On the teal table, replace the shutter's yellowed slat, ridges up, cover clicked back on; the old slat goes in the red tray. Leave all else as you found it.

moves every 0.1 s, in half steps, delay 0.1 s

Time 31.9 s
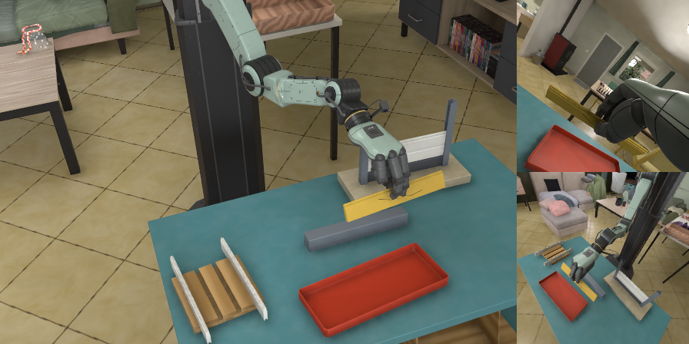C537 R562717507518589458535454418004t520543648i531566650m508566650r487551567e489699624

R468520414488496494500
R470516426488498496500
R475514440
R480514452496498498500
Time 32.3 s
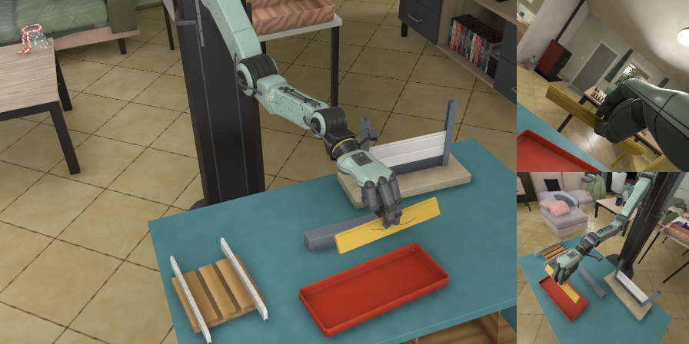C537 R555722489522584451535446423004t520543649i531566650m508566650r487551567e486693614

R486510461
R490512475
R492508485
hold
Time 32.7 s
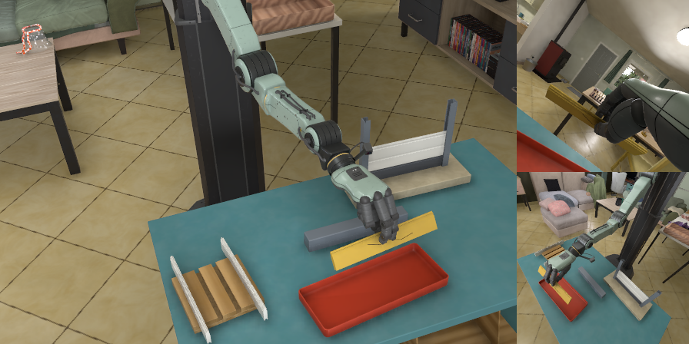C537 R552724481523584450535445424004t520543648i531566650m508566650r487551567e486687607

R500498500
R502498501t503522492i497489496r500501500
hold
R500502500
R500512500e500514500
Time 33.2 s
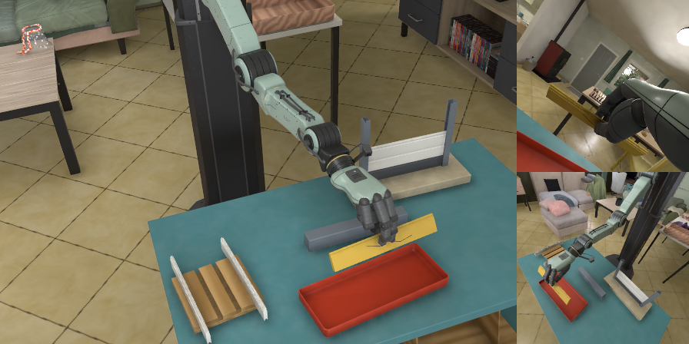C537 R552724481523584450535445424004t520543648i530566650m508566650r487552567e485686607

R500524500e500528500
R500538500e499540502
R500546500e500544500
R500556500e500544500
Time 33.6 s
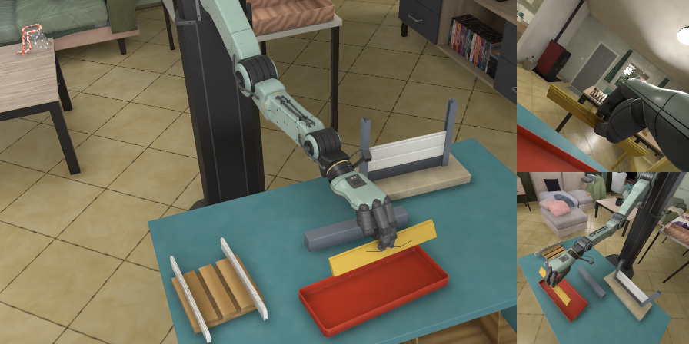C537 R552730481523584450535445424004t520543648i530566650m508566650r487552567e485691607

R500552500e500542500
R500542500e500542500
R500538500e499544502
R499542502e499544502
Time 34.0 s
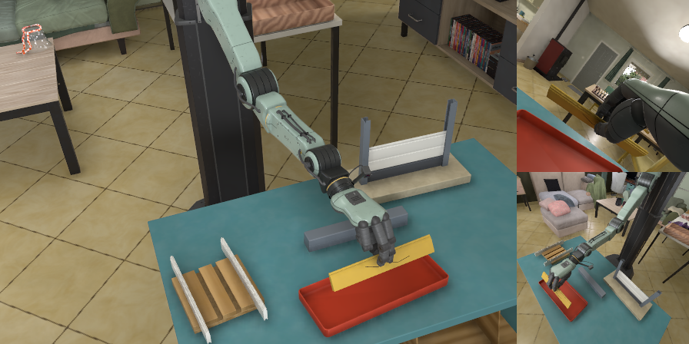C537 R552741481523584450535445424004t520543648i530566650m508566650r487552567e486701606

R499542502e499542502
R500536500e500540500
R500536500e500540500
R500538500e500540500
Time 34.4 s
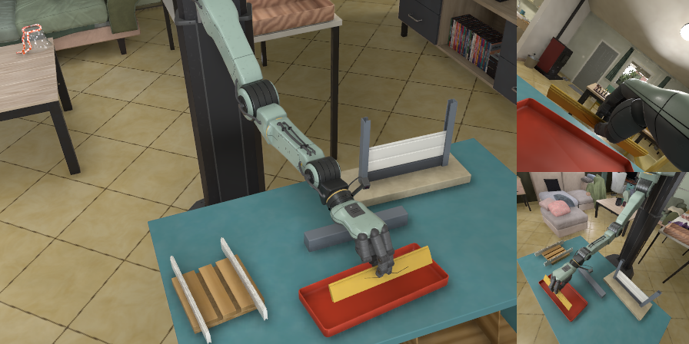C537 R552750481523584450535445424004t520543648i530566650m508566650r487552567e486710607

R500540500e500540500
R500536500e500542500
R500526500e499544502
R500512500
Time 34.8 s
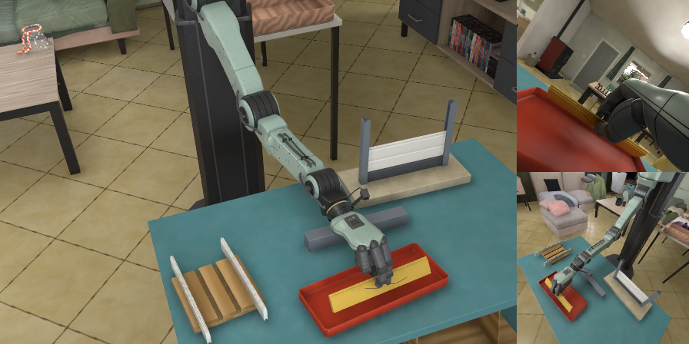C537 R552759481523584450535445424004t520543648i530566650m508566650r487552567e486719607

hold
hold
R499502502
hold
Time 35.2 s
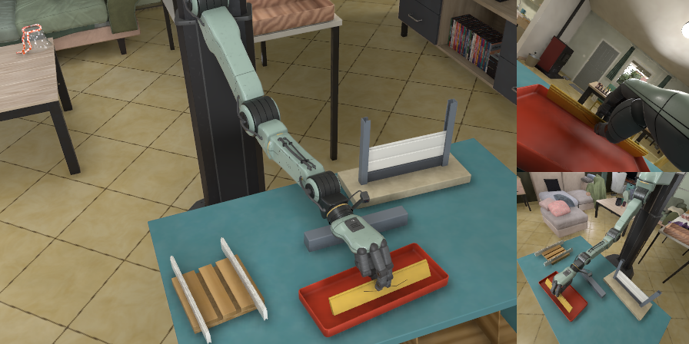C537 R552760481523584450535445424004t520543648i530566650m508566650r487552567e486722607

hold
R500504500
R500508500
R500514500
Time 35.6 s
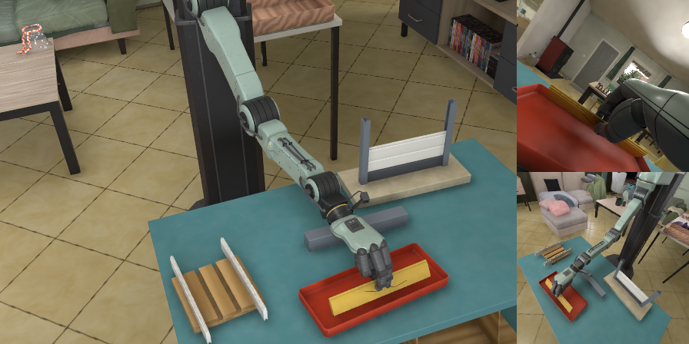C537 R552761481523584450535445424004t520543648i530566650m508566650r487552567e486722607

R500518500
R500520500
R500516500
R500510500
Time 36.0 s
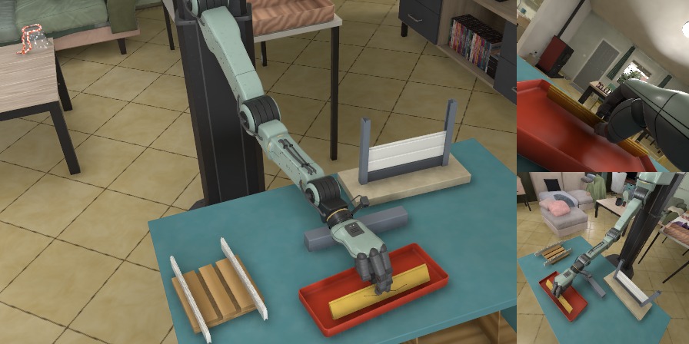C537 R552764481523584450535445424004t520543648i530566650m508566650r487552567e486721606

hold
hold
R499500502t502521493i499490496m499491496
Rt501510497i499495498m500495498
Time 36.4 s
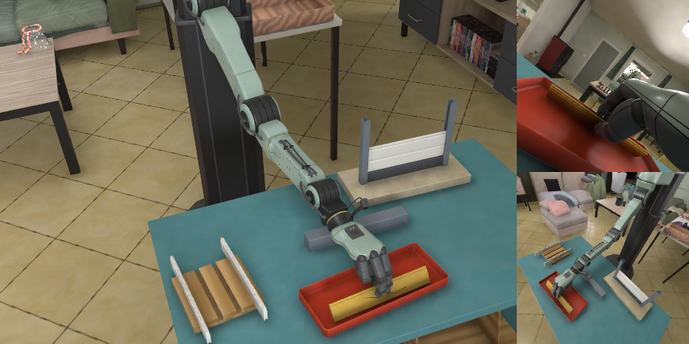C537 R552766481523584450535445424004t520543648i530566650m508566650r487552567e486721606

Rt500499500i499500500m500499500
R500500500i499501500m500500499
Ri500501500m500501500
Rt500500499i500501500m500501500
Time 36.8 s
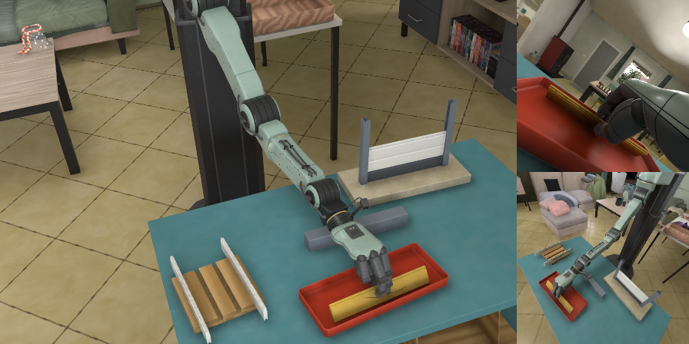C537 R552766481523584450535445424007t520541649i529567650m508567650r487552567e486721606

Rt500499500i500502500m500502500
Rt500495500i500506500m500506500r500499501
Rt500491500i501509500m500511499r500498506
Rt500491500i501510500m500511500r500497508
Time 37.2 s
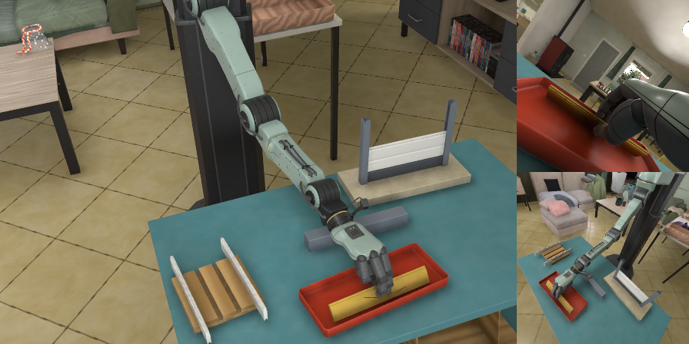C537 R552766481523584450535445424014t519538649i530571650m508571650r487551568e486721606

Rt500495500m500507500r500497508
Rr500499506
Rr500500504
R498500504r500500503
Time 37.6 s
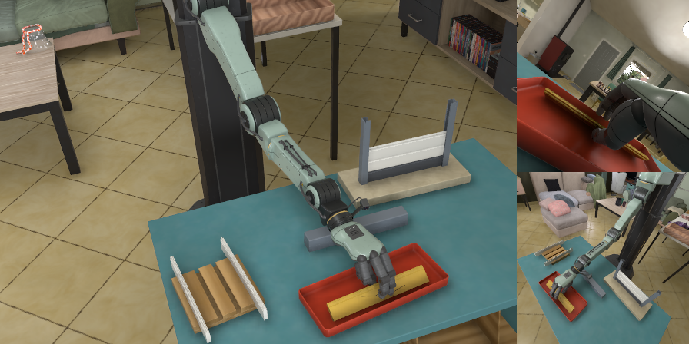C537 R552766481523584450535445424030t519530649i531580650m508580650r487548577e486721606

R495500509
R493500514
R492498516
R492500516
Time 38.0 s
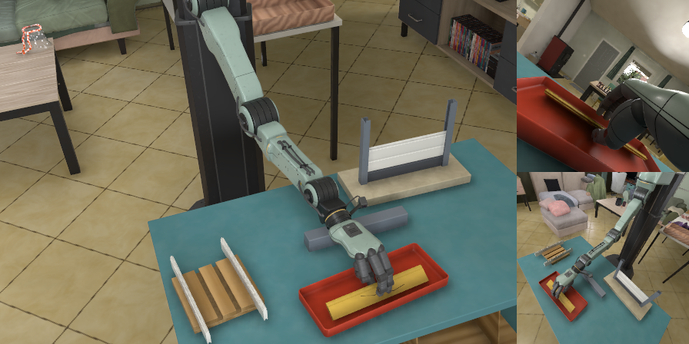C537 R551766483523584450535445424030t519530649i531580650m509580650r487548580e485724608

R493500514
R495494511
R497478505t500501500
R496474503t500502500
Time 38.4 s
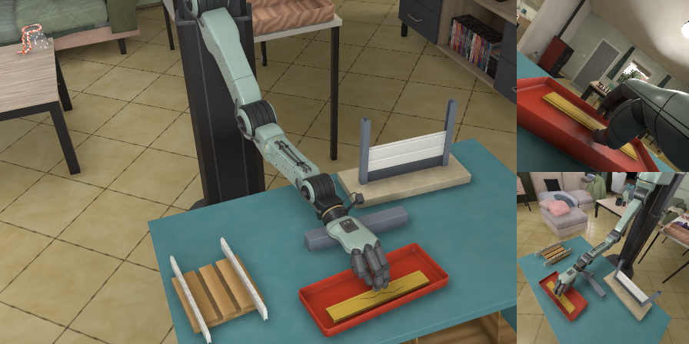C537 R550765486523584450535445424030t519531649i531580650m509580650r487548580e483728611

R490478502
R476482499501504498500
R463482497502508496500
R446480495505516496500
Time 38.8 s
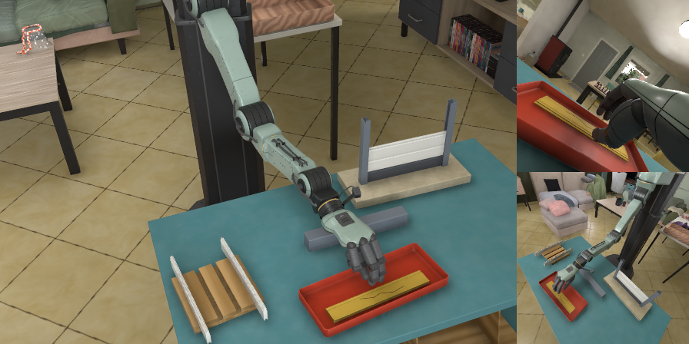C537 R546760486523584450533445423028t520532649i531580650m509580650r487548580e482730613

R428478495508524493500
R420478495511528492500
R417482496511530492500
R420486495511532492500
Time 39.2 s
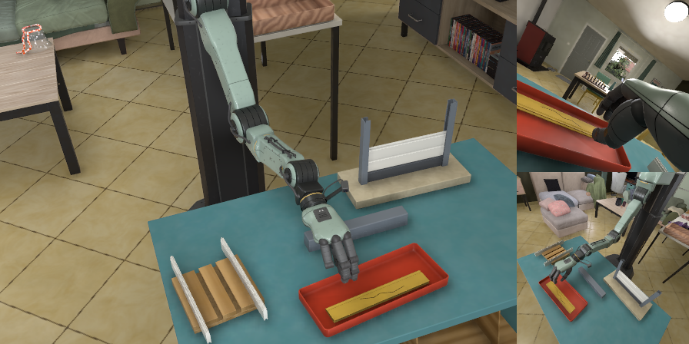C537 R531755485519586452516449415028t520533649i531580650m508580650r487548580e477734615

R426488496514534491500
R430490496514534491500
R433490495511534492500
R433492495511534492500
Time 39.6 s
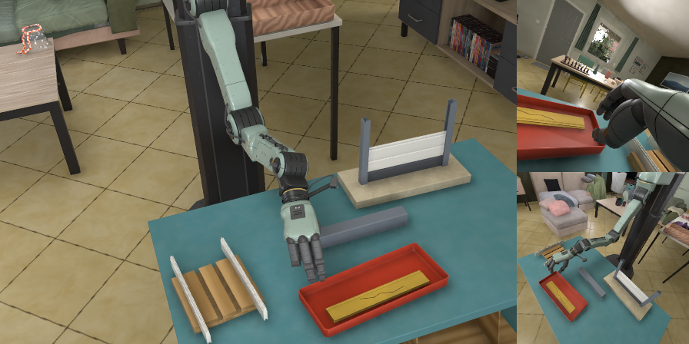C537 R514753484514589456490457410028t520533649i531580650m508580650r487548580e474735615

R435492496513534493500
R437492495513532493500
R437492495512532490500
R437494497512534490500
